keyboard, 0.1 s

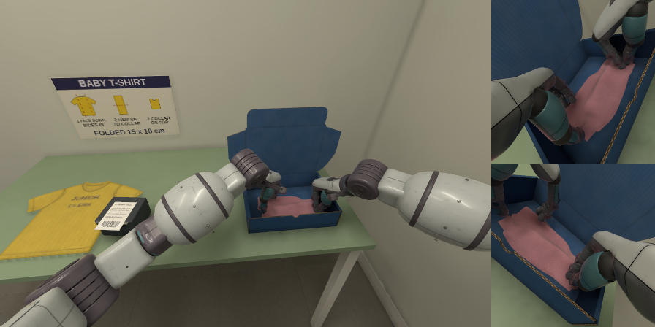R 267 577 542, 0 100 0, -30 0 95, 0, tips 18 56 153, 30 62 155, 5 62 155. L 82 555 557, 0 100 3, -46 3 -89, 59, tips 21 -18 154, 30 -98 155, 5 -98 154. Base. Head -5 35. Camera 1381, 0 57 82, 100 0 0

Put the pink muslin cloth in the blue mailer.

L> f1 w1 x1
